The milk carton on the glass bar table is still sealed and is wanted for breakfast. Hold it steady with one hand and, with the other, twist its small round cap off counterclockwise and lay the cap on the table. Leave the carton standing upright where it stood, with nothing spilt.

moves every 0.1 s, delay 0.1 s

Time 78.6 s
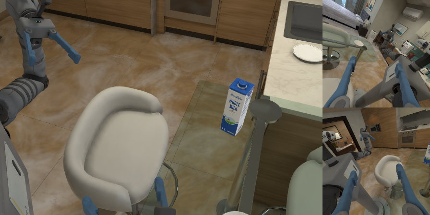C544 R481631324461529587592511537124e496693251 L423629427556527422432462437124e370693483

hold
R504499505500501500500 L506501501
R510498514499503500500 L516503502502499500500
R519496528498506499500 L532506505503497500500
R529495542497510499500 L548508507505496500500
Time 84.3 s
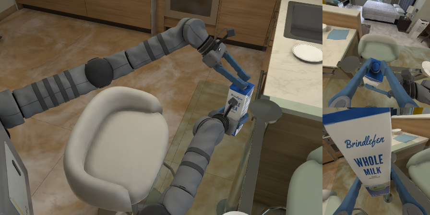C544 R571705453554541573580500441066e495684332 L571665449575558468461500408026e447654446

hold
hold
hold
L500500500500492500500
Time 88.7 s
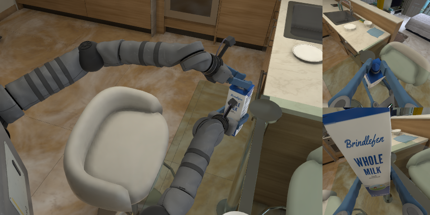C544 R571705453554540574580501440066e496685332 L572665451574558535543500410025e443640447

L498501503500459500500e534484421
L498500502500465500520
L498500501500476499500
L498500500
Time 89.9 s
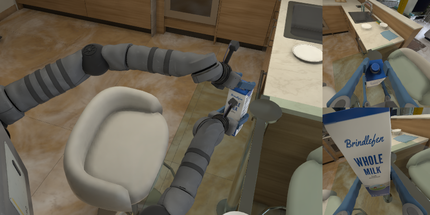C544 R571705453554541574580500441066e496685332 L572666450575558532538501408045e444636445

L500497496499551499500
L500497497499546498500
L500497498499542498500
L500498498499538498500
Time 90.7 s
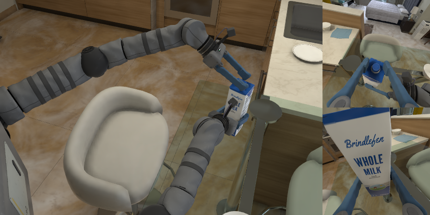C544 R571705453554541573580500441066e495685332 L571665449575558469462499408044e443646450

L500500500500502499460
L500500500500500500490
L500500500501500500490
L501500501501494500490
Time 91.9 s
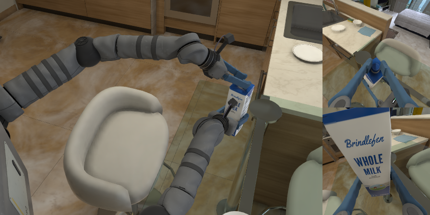C544 R571705453554540574580501440066e495685332 L572665450579558521525500403025e439637453

L499501504500455500500
L499500503500457500500
L498500503500461500500
L498500501500470499500
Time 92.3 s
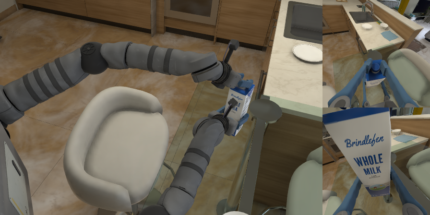C544 R572705453554540574580501440066e495685332 L571665452557558558571500429025e450633431

L498500500500481499500
hold
L499500499500497500500
hold
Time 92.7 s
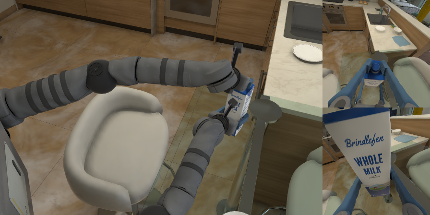C544 R571705453554540574580500441066e495685332 L571665452551557564579500438025e455636419

hold
hold
hold
L500500499500500500519
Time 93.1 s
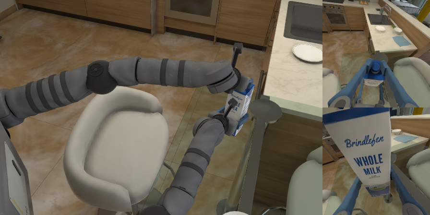C544 R571705453554540574580500441066e495685332 L571665452551557564579500438025e455636418

hold
hold
hold
hold
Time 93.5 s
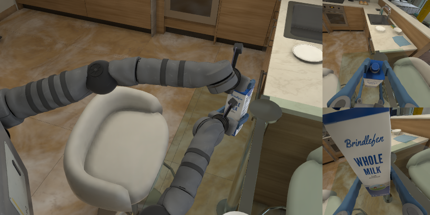C544 R571705453554540574580500441066e495685332 L571665451551557564578500438045e455636418

hold
L500501500500504500500
L501501500500512500500
L501501500500524500500
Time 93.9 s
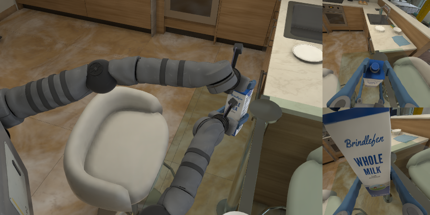C544 R571705453554540574580500441066e495685332 L571665451553557562576500435045e454635422

L501500499499538500500
L501500497499548500500
L500498496499552500500
L500498495499552499500
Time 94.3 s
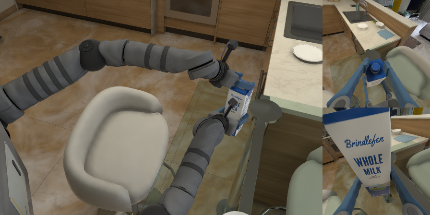C544 R571705453554540574580500441066e496685332 L571666451575558531538501408045e441635448

L500497496499547499500
L500497498499543498500
L500497498499539498500
L500498499499536498500
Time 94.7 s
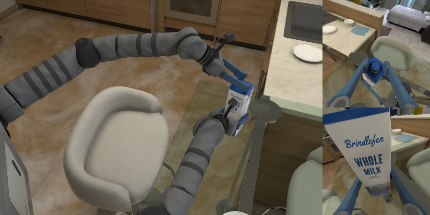C544 R571705453554541574580500441066e495685332 L571665449580559491488500401045e437643457

L500499498500531498460
L500500497500522499460
L500500497500512499460
L500500499500504499462
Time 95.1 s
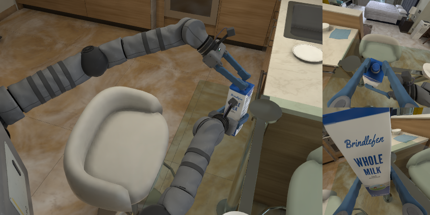C544 R571705453554541574580500441066e495685332 L571665449575557468461500408026e443646449

hold
hold
L500500500500498500500
L500500501500492500500
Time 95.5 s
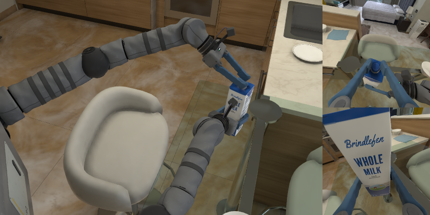C544 R571705453554541574580500441066e495685332 L571665449576557468462500408025e443646450

L501500502500484500500
L501500503500475500500
L500500502500469500500e484489517
L499500502500464500500e491483506
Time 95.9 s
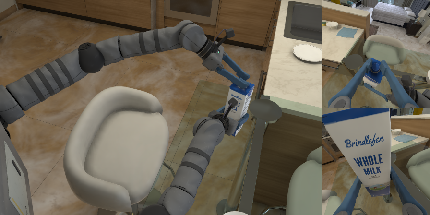C544 R571705453554540574580500440066e495685332 L572665450581558491489500401025e437644457

L499501502500460500500
L500501503500458500500
L500501503500456500500
L499501503500456500500
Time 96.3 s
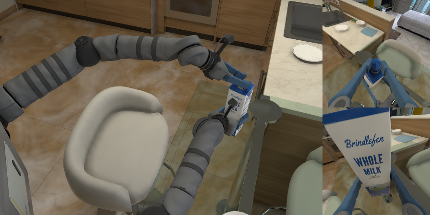C544 R571705453554540574580500440066e496685332 L571665450578558525530500405025e439636452

L499501504500455500500
L498500503500459500500
L498500502500464500500
L498498500500474499500
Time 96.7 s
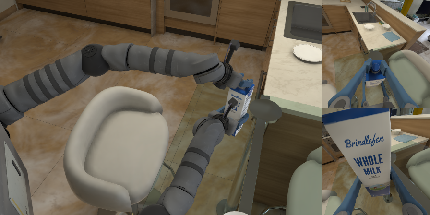C544 R571705453554541573580500440066e495685332 L571665452558558557570500428025e451634429

L498495499
L498494499
hold
hold
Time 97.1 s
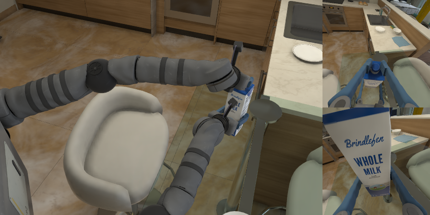C544 R571705453554540574580500441066e495685332 L571663452551557564578500438025e455635419

hold
L497494504500502501500
L493488511500504501500
L485487527500507500500
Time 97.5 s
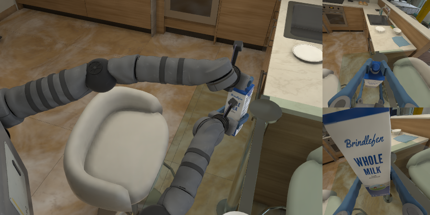C544 R571705453554540574580500441066e495685332 L569661454552557563577501436025e454634421

L478493540499509500500
L472507550499511500500
L470519552499512500500
L471535548499512500500
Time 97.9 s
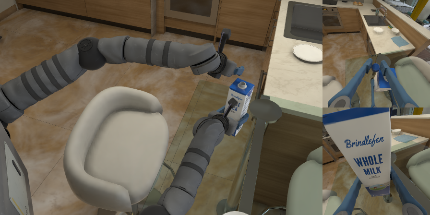C544 R571705453554540574580500441066e496685332 L562662467559557558570500428025e442630445

L475546543499511500500
L480556533499511500500
L485562526500511500500
L489567518500510500500
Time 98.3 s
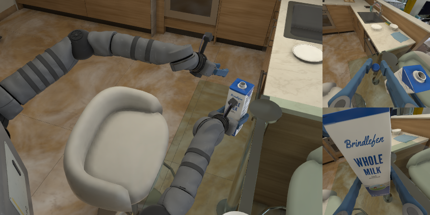C544 R571705453554541574580500441066e496685332 L554679480566557549560500420025e430638463

L493569512500508500500
L495570507500506500500
L497570504500504500500
L498565503500503500500
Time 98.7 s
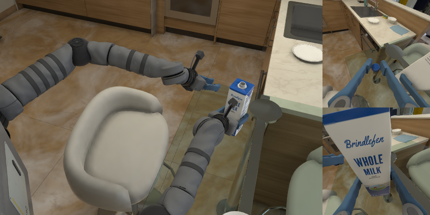C544 R571705453554541574580500441066e496685332 L552705483569557544553500415025e426652469

L499557501e503529500
L499544501
L500532499500500500507
L500521500
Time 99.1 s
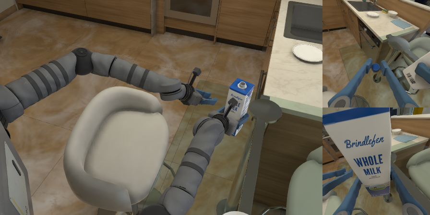C544 R571705453554541574580500441066e496685332 L552719483570557543552500415026e427660469

L500513500
L500507500
hold
hold
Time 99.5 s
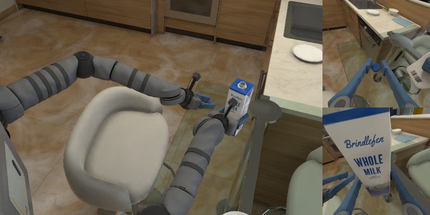C544 R571705453554541574580500441066e496685332 L552722483570557543553500415026e427662468

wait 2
R500500501500500500540 L500500500500500500539
R500500500500500500540
R500500500500500500540
R500500500500500500540
R500500500500500500540
R500500500500500500540
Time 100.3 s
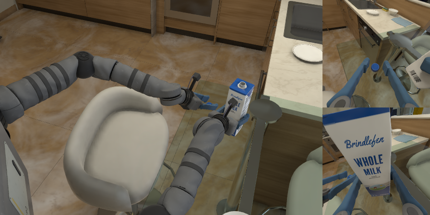C544 R571705453554541574580500441106e495685332 L552721483570557543553500415065e427662468

R500500500500500500518 L500501501
hold
hold
hold
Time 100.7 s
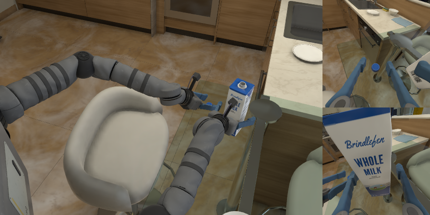C544 R571705453554541574580500441124e496685332 L552722483570557543553500415065e427662468

R498499497 L500496500
R493495490 L499487500
R485490480 L497472500
R476485469 L493458499
R471482462 L488451499
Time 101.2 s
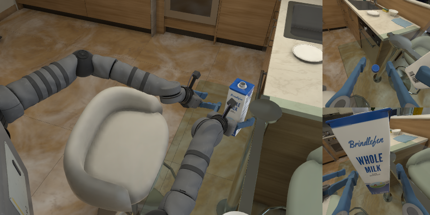C544 R569703449554540574580500440124e499687324 L552716483570557543553500415065e426658470

R469480459e518502446 L481448498e481466512
R468478458e519487445 L475450497
R468479458499500500500e520473445 L469453497
R470482462e517468451 L468461496
